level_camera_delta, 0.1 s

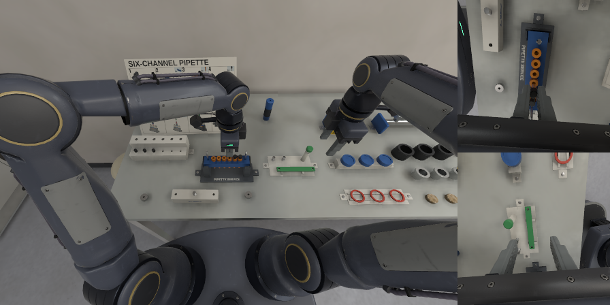R 293 430 328, 0 100 1, 1 1 -100, 50. L 2 478 335, 0 100 0, -1 0 100, 10. Base. Head -6 55. Camera 1407, 0 82 57, 100 0 0

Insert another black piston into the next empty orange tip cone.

R500500500 L501504500500500500490 B500500500 E500500
